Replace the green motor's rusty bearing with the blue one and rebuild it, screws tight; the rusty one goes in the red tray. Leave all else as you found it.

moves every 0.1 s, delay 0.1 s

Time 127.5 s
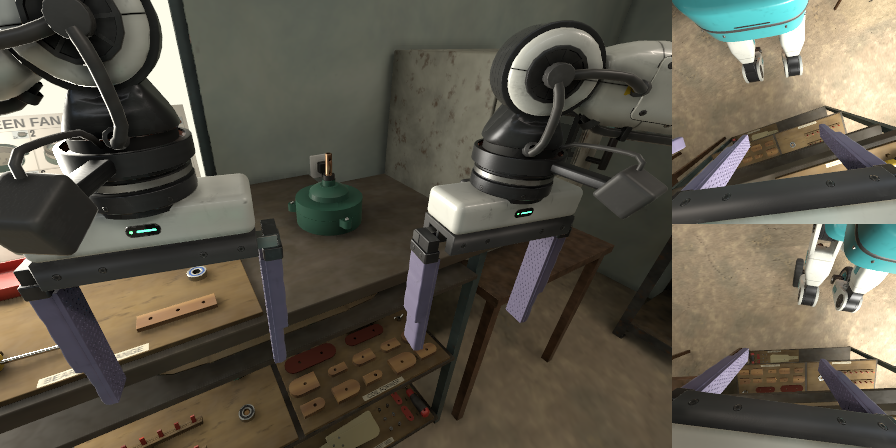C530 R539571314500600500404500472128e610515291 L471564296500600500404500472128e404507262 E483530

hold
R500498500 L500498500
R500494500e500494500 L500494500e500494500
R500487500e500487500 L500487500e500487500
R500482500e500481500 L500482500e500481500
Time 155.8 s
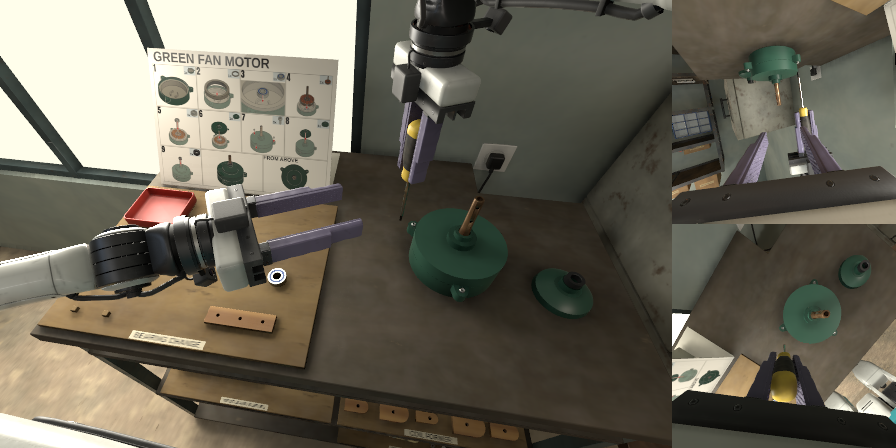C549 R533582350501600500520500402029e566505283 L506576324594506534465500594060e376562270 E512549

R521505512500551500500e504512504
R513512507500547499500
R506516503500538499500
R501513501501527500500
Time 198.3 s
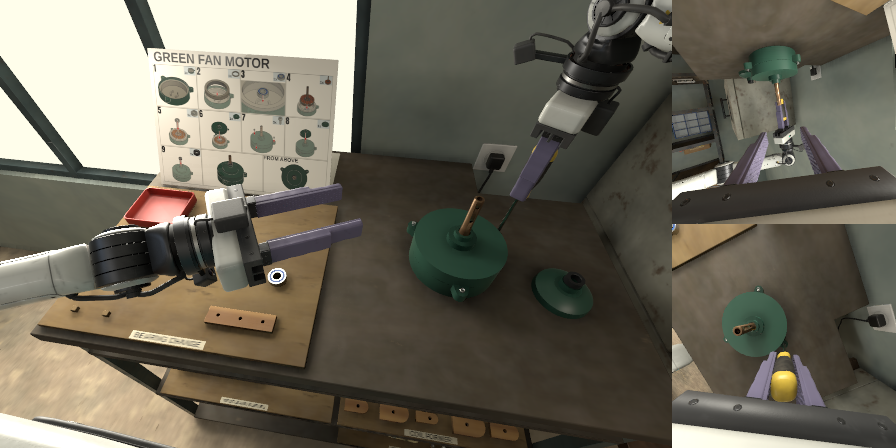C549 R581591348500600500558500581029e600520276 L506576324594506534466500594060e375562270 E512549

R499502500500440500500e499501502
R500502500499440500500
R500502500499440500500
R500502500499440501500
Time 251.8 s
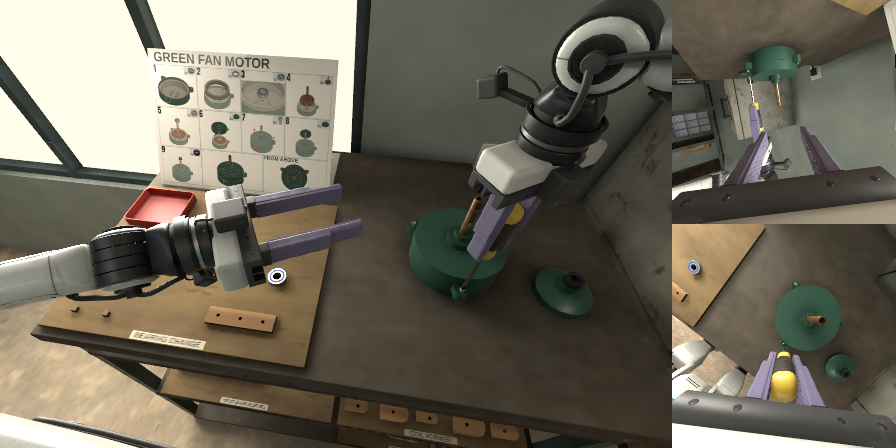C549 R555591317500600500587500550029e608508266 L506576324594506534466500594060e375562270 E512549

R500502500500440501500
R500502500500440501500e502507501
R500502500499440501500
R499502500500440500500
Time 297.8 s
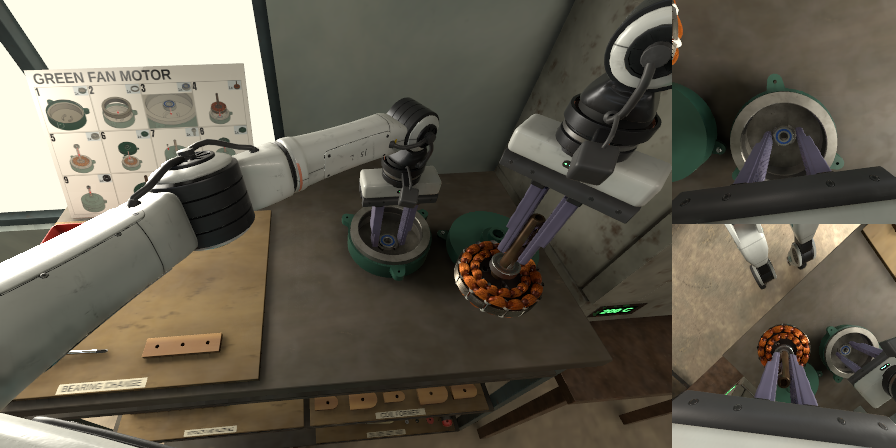C549 R563588314500600500431500572017e616517261 L528629351500600500400500492044e468556307 E512549

hold
L500497500
L500490500
L500477499
L499465499
L499464500
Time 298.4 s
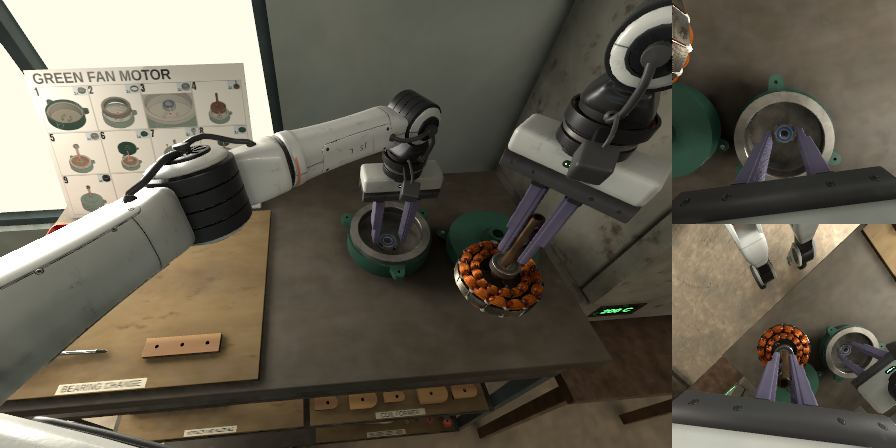C549 R563588314500600500431500572017e616517261 L528624351500600500400500492044e467554308 E512549

L499473500
L499485499
L500494499
L500498499
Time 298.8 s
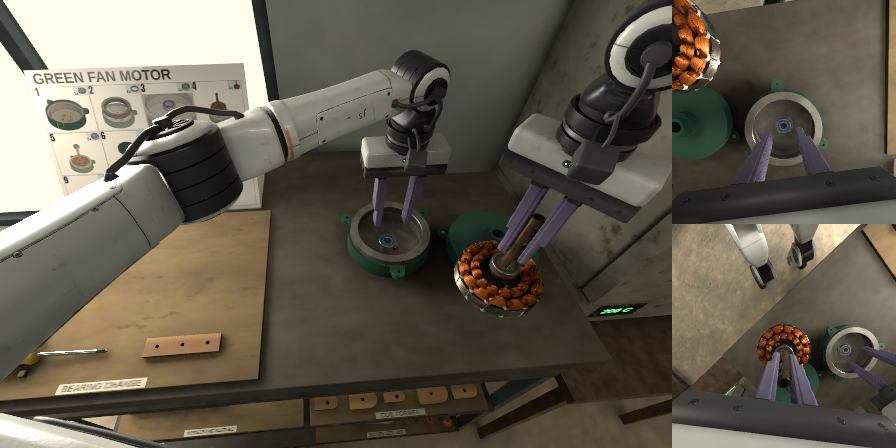C549 R563588314500600500431500572017e616517261 L528613351500600500400500492044e465548310 E512549

hold
hold
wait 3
R497495502 L493499498500500500514
R494496506 L483498495e478509504
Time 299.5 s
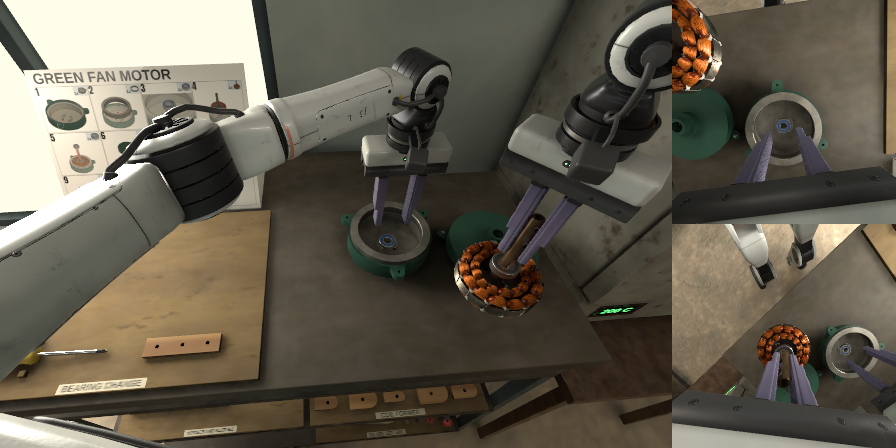C549 R563588314500600500431500572017e616517261 L528612351500600500400500492044e465548310 E512549

R487496511 L468497491
R482496517 L456496486
R476496522 L447496483500501500500
R473496526501500500500 L443495482
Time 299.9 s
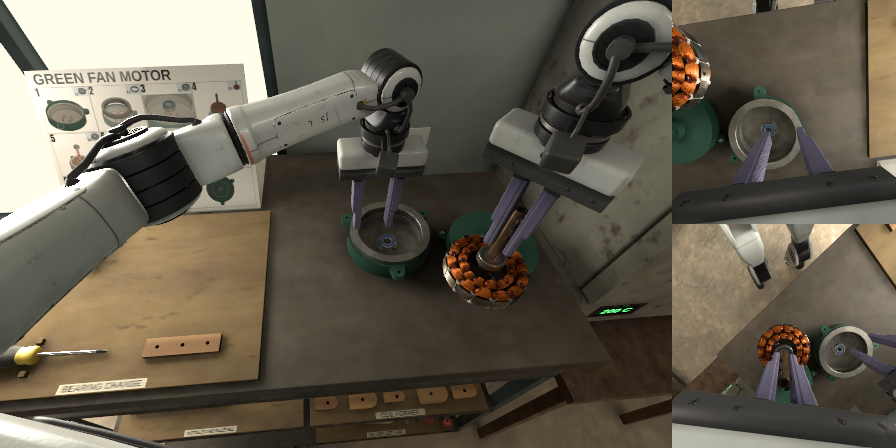C549 R558589319500600499431501572017e611517266 L516611347500600500400500492058e449553313 E512549

R472496528 L441495481
R472496529 L441495481499500500500
R471497528 L441495481
R471496528 L442495482
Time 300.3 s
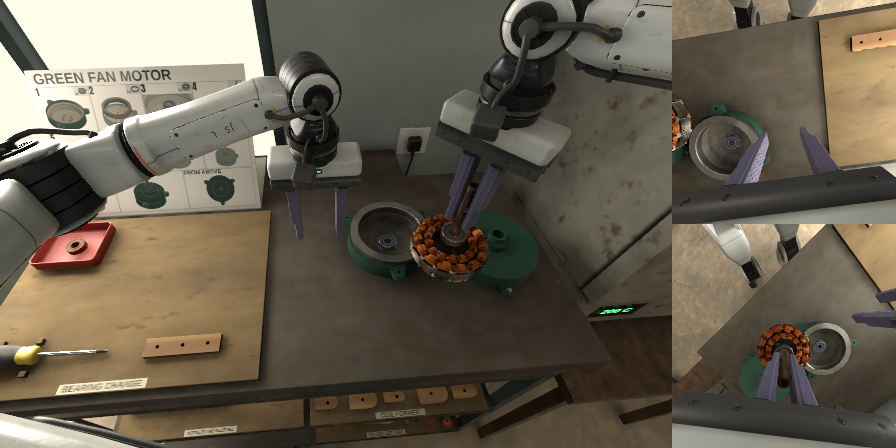C549 R547589331500600499431501572017e598518276 L491610340501600501400501493058e422555310 E512549

R472496528 L445495482
R473496528 L450496484
R476496524 L464497488
R481496520 L478498492
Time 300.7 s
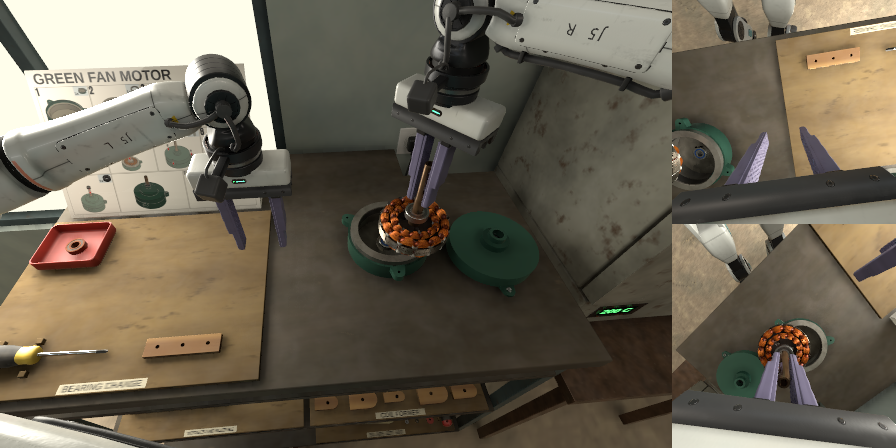C549 R534590343500600499431500572017e581520285 L468608333501600501400501493058e400553301 E512549

R488496514 L490498496
R493495508
R497495503
hold
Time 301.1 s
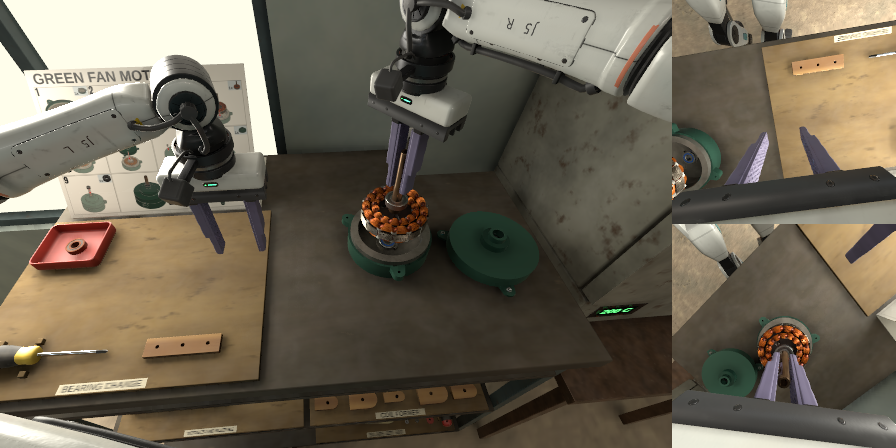C549 R528590350500600500431500572017e570522287 L462607331500600500400500493058e395552298 E512549

hold
hold
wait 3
R501500500
R501505501
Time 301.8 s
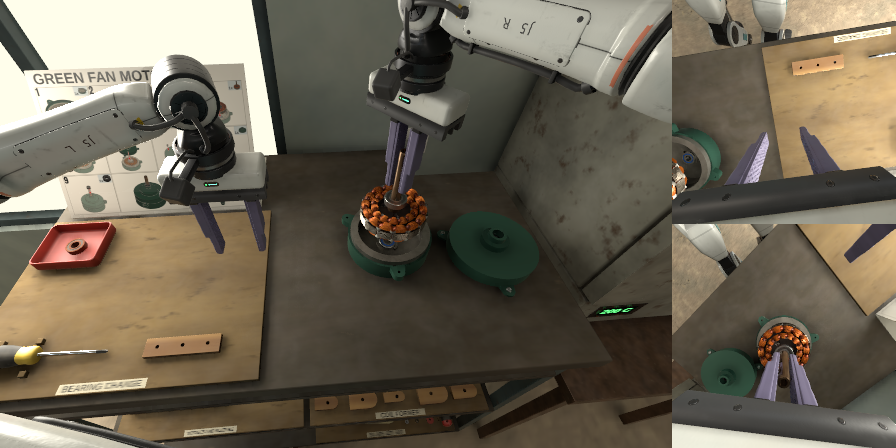C549 R528590350500600500431500572017e570522287 L462607331500600500400500493058e395552298 E512549

R501511500
R500512499
R500511499
R499508499
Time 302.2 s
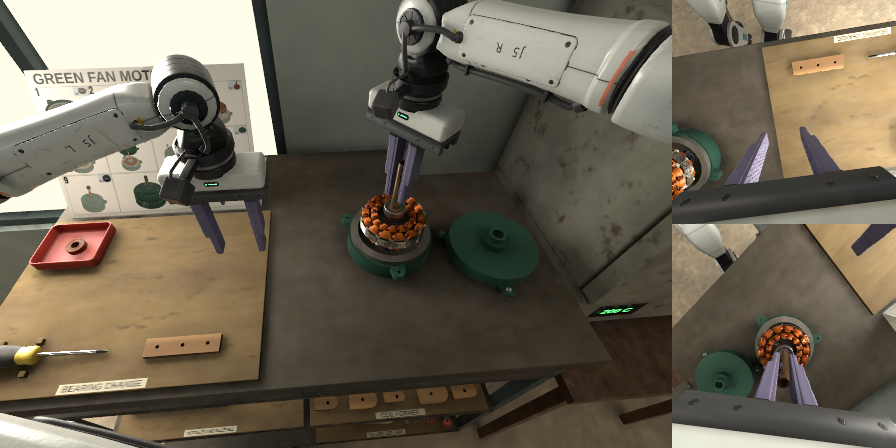C549 R528597351500600500431500572017e570525288 L462607331500600500400500493058e395552298 E512549

R499507499
R500506499500499500500
R500504500500495500500
R500502499500492500500
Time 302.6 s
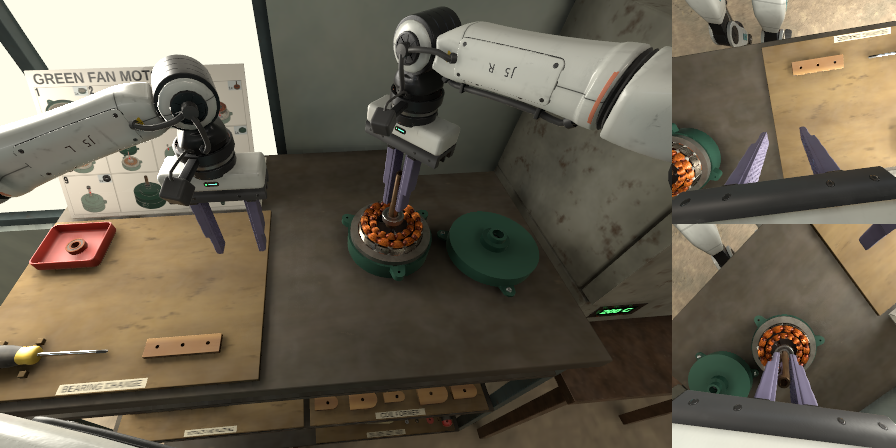C549 R528602351500600500430500571017e570528288 L462607331500600500400500493058e395552298 E512549

R500501499500491500500
R500501499500491500500
R500502500
R499501500
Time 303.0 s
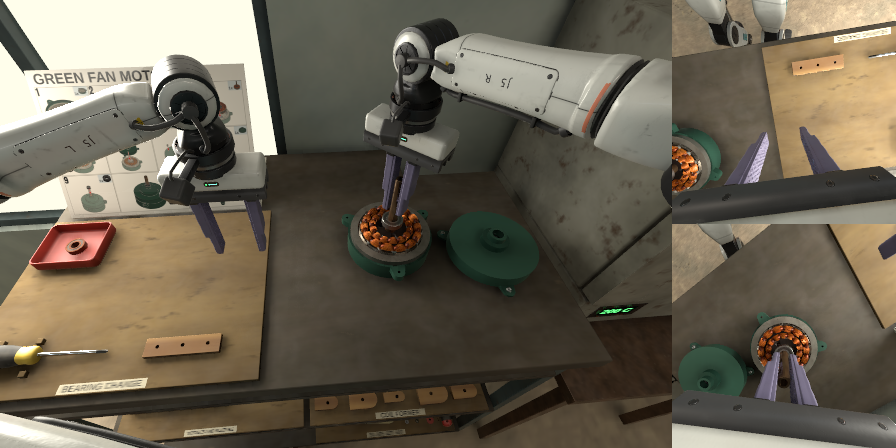C549 R528605351500600500421500562017e570530288 L462607331500600500400500493058e395552298 E512549

R500499499
hold
hold
hold
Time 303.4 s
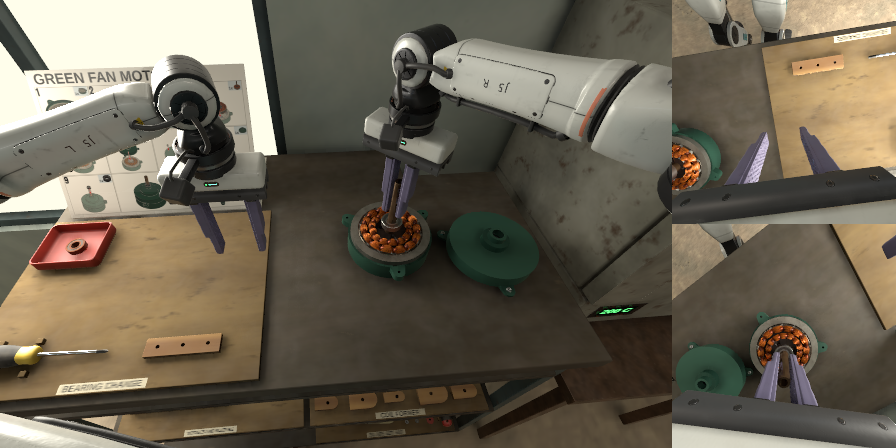C549 R528606351500600500421500562017e570530288 L462607331500600500400500493058e395552298 E512549

hold
R500501499500499500533
hold
R500501500500500500500
hold
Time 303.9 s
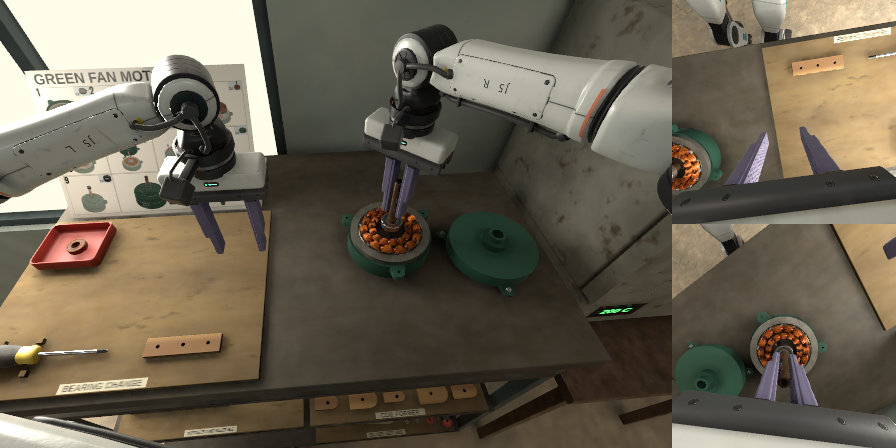C549 R528606351500600500421500561017e570531289 L462607331500600500400500493058e395552298 E512549

hold
hold
hold
hold
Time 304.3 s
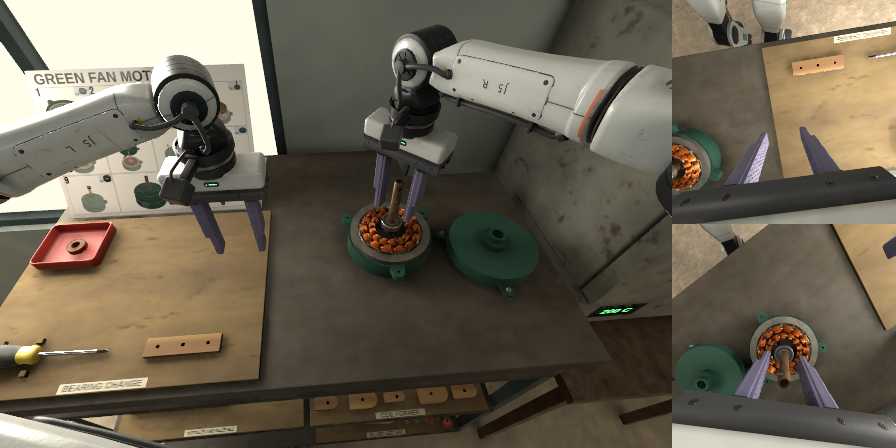C549 R528606351500600500421500561050e570531289 L462607331500600500400500493058e395552298 E512549

R500496499
R500489499
R500476500e499484499
R500461500
R505454499500498500500
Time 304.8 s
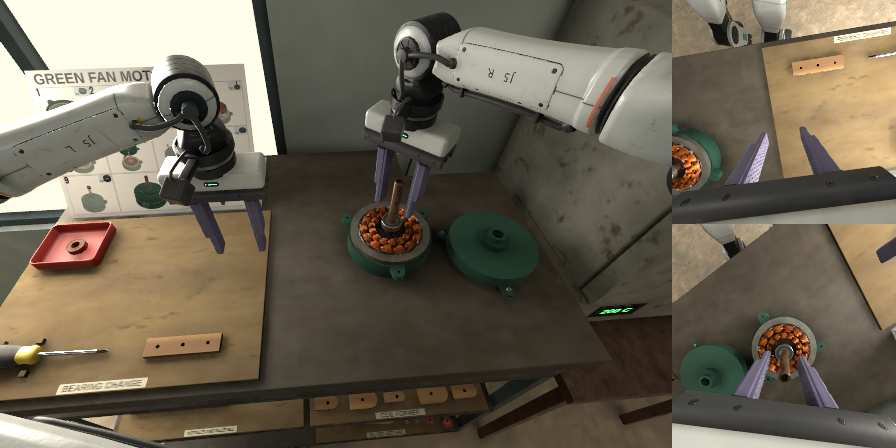C549 R528601351500600500421500561050e570527288 L462607331500600500400500493058e395552298 E512549

R513458498500495500500
R529472496499490500500
R546490495499484500500
R556505494500480500518
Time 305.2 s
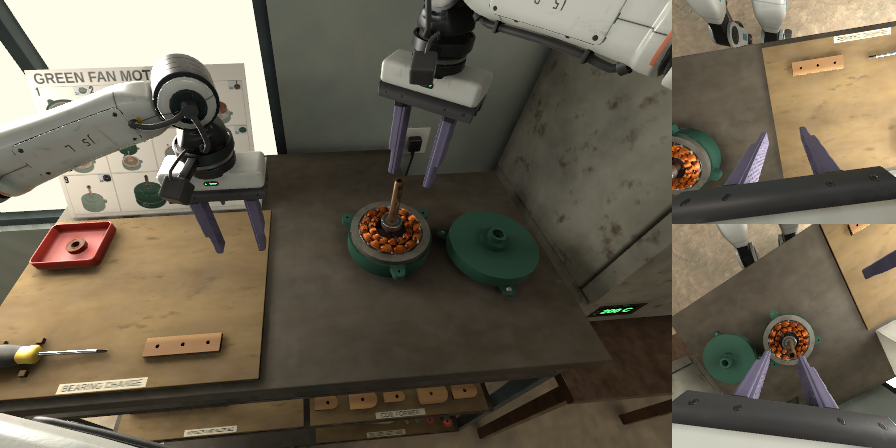C549 R535583350500600500416500555050e575518286 L462607331500600500400500493058e395552298 E512549

R556513493500479500500
R553520493500478500500
R549527493499478500500
R544533494499480499500
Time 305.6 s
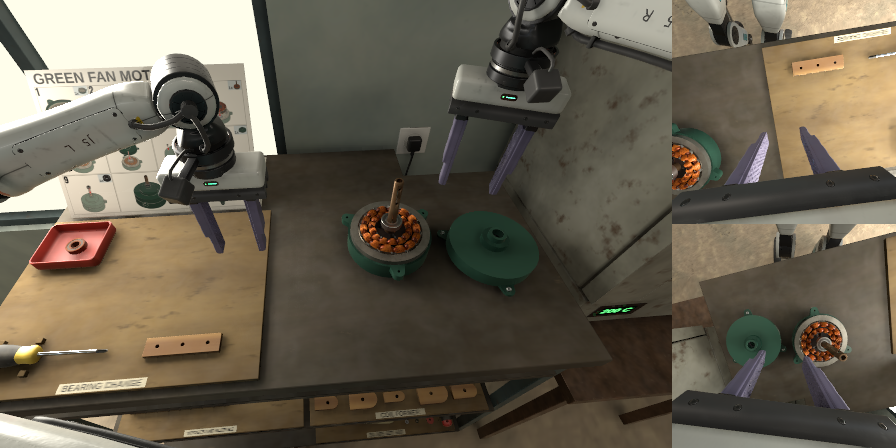C549 R558588347499600501403499526068e594521280 L462607331500600500400500493058e395552298 E512549

R539535495500481499500
R531531496500484500500
R521521497500490500500
R511511499500495499500
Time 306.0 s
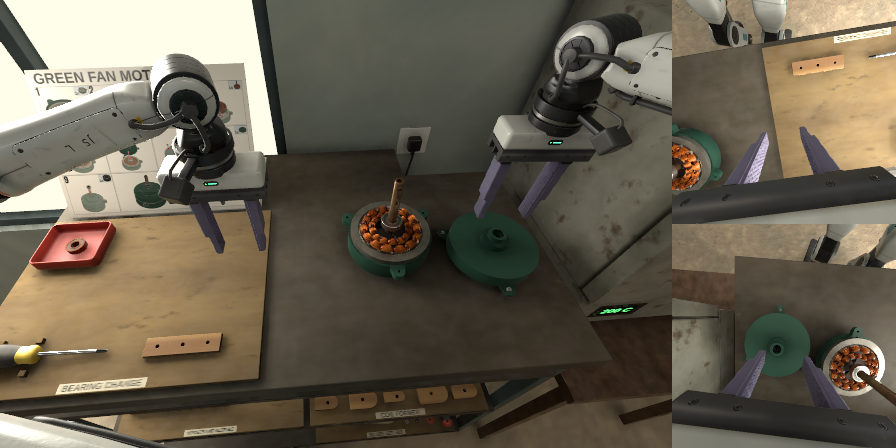C549 R576604344499600500400499496068e604530274 L462607331500600500400500493058e395552298 E512549

hold
hold
R500500500500500500500
hold
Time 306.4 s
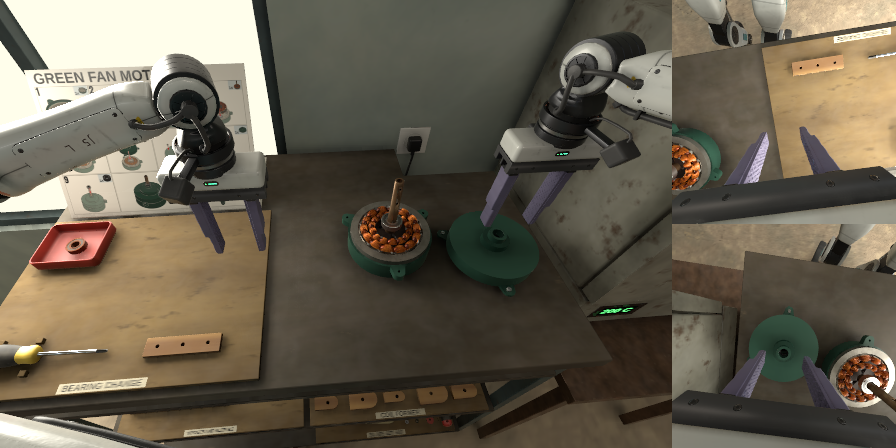C549 R578605344500600500400500493068e605530274 L462607331500600500400500493058e395552298 E512549

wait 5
R500500501
hold
hold
hold
R500507500
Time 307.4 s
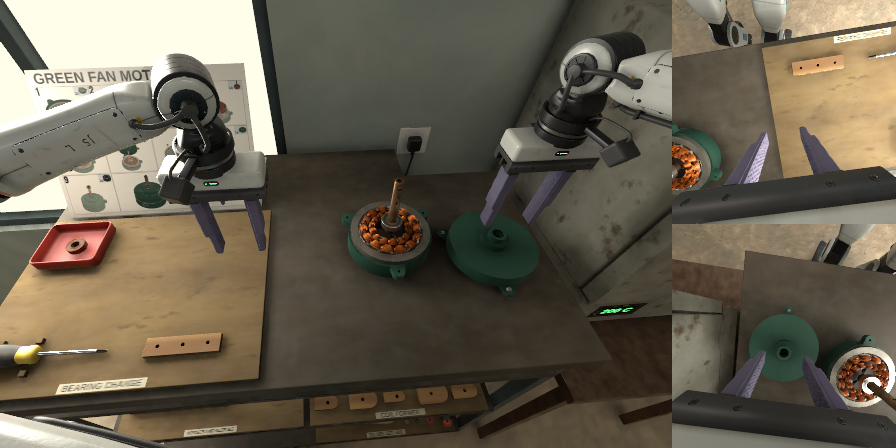C549 R578605344500600500400500493068e604530274 L462607331500600500400500493058e395552298 E512549

R500516500
R501527501
R501532501e498511501
R500528501
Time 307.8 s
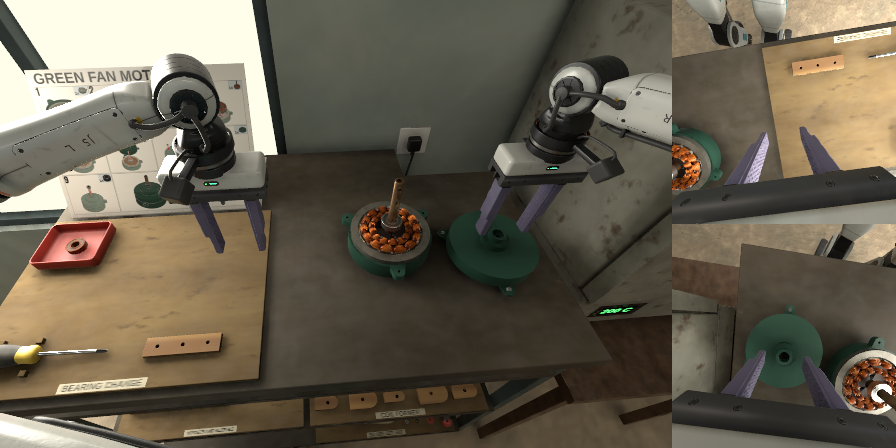C549 R578614344500600500400500493068e604533275 L462607331500600500400500493058e395552298 E512549

R500517501501500500500
R500508500
hold
hold
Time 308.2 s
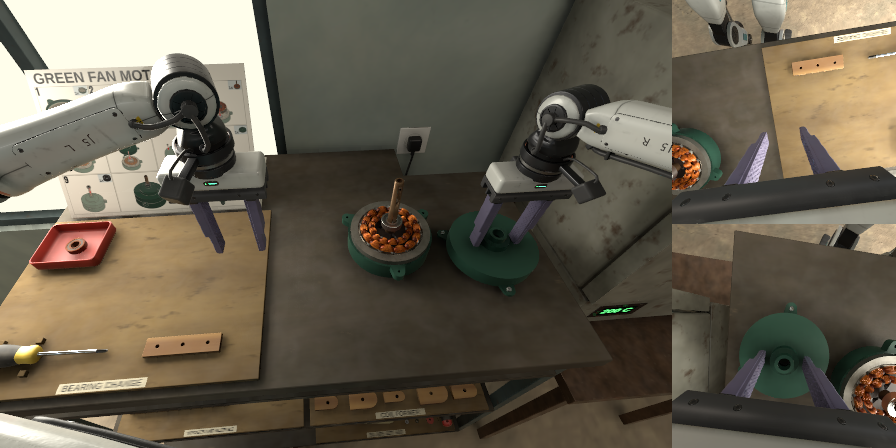C549 R578621345500600500400500493068e603536275 L462607331500600500400500493058e395552298 E512549

R500499500500500500460
R500499500500500500460
R500500500500500500460
hold
R500500500500500500472
hold
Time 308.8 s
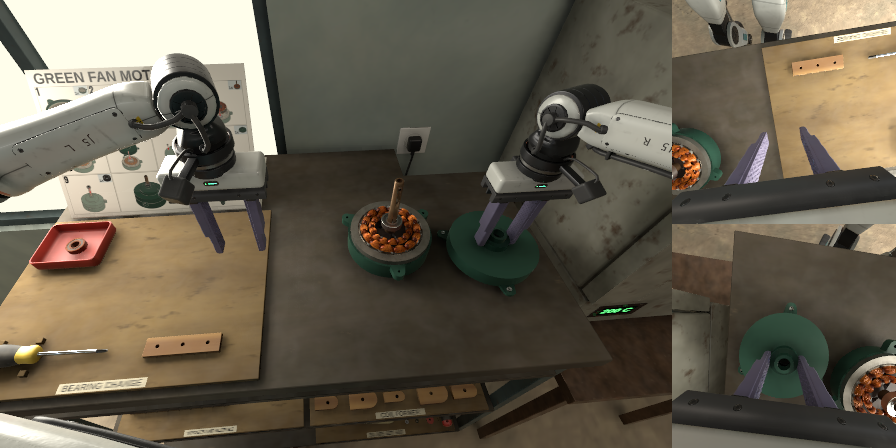C549 R578620345500600500400500493049e603536275 L462607331500600500400500493058e395552298 E512549

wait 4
R501495500
R501488500
R500473501
R498460501
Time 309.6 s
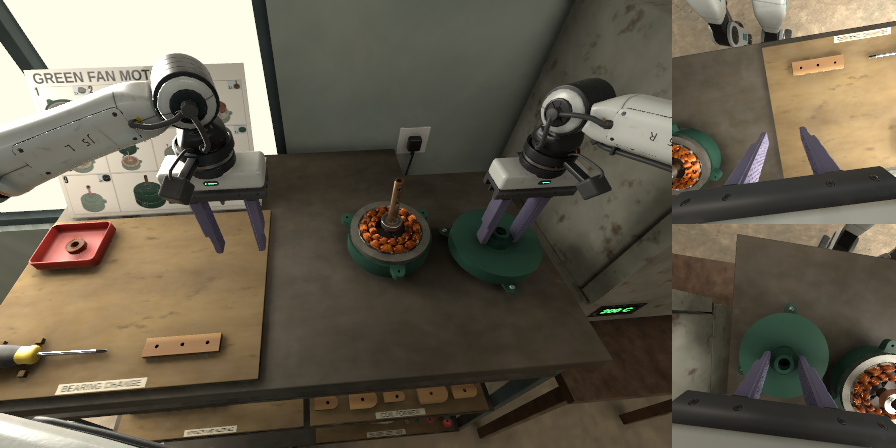C549 R579615344500600500400500493049e604534275 L462607331500600500400500493058e395552298 E512549

R494449501
R489446501
R480447502
R472451503
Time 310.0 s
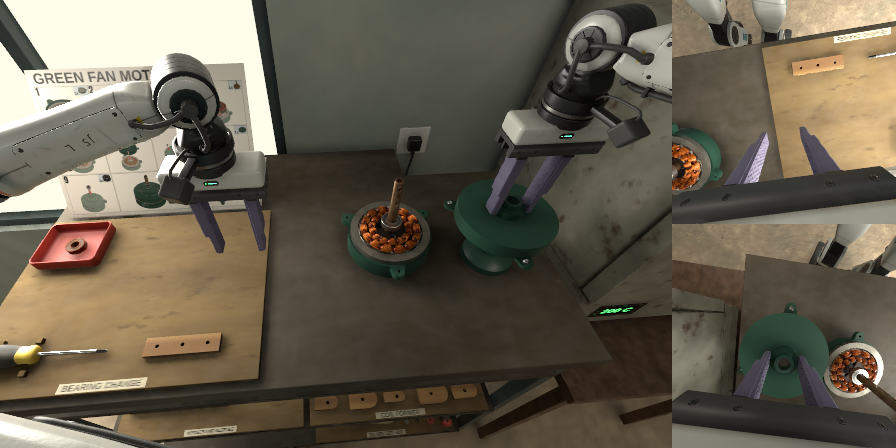C549 R575596345500600500400500493049e603526275 L462607331500600500400500493058e395552298 E512549

R466456504
R463462505
R460471505
R458480505
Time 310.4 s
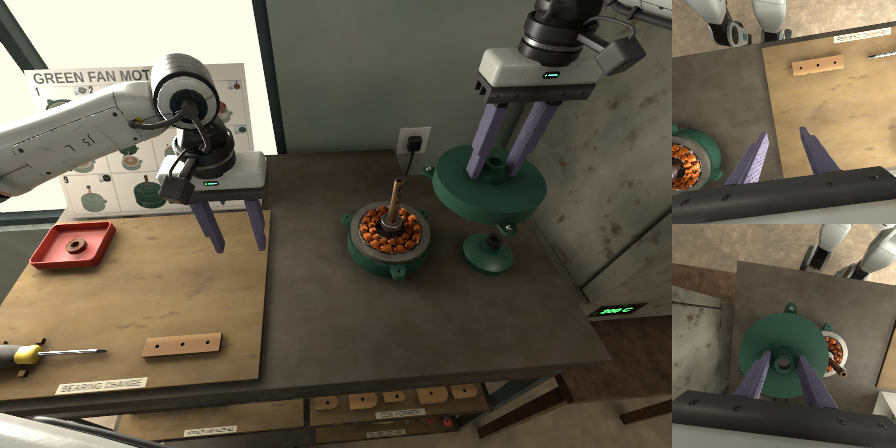C549 R560578347500600500400500493049e594518279 L462607331500600500400500493058e395552298 E512549

R454488506
R453495506
R454499506
R458499505
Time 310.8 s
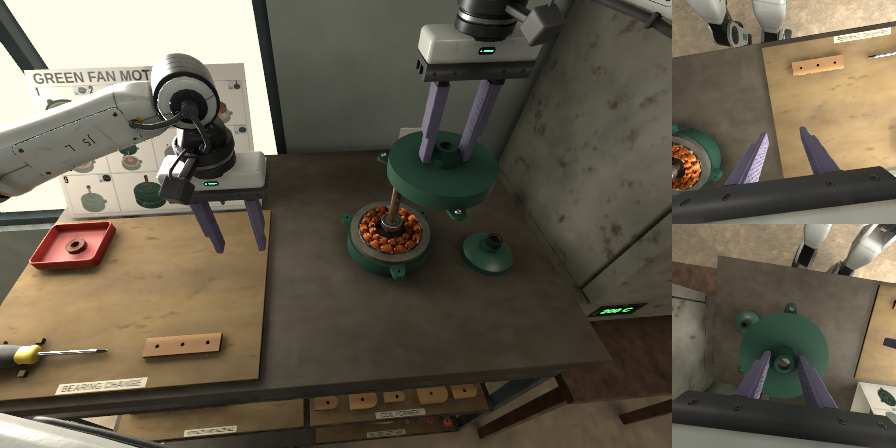C549 R541574350500600500400500493049e580515284 L462607331500600500400500493058e395552298 E512549

R469498504
R481499502
R492499501500500500500
hold
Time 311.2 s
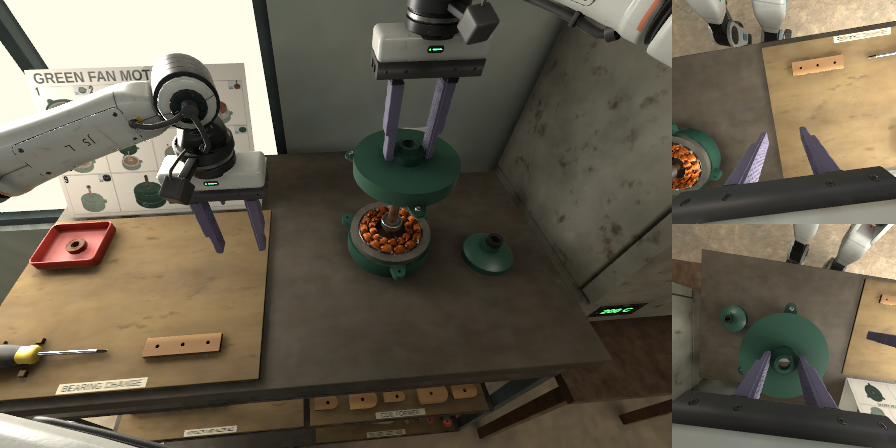C549 R529575351500600500400500493049e567516287 L462607331500600500400500493058e395552298 E512549

hold
hold
R500505500
R500512500
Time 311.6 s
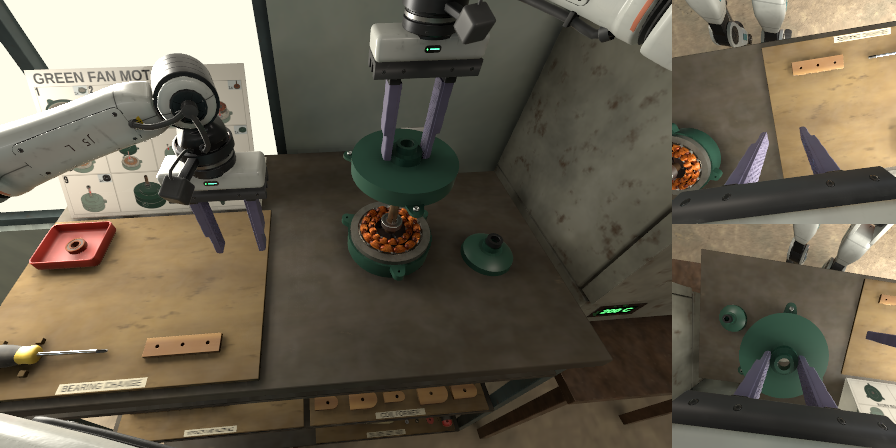C549 R529575351500600500400500493049e566516287 L462607331500600500400500493058e395552298 E512549

R500521500
R501526499e507509501
R500523499e505509501
R500517499e504507500
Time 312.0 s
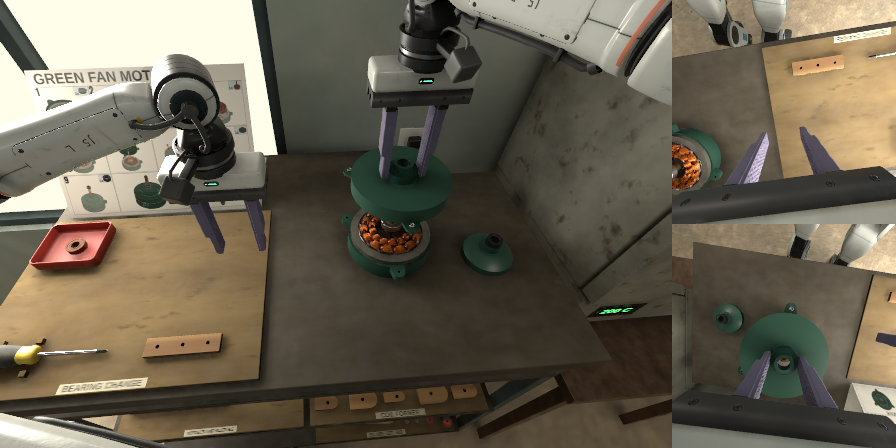C549 R529585351500600500400500493049e568520287 L462607331500600500400500493058e395553298 E512549

R500514500e502506500
R500514500
R499519500
R500525500
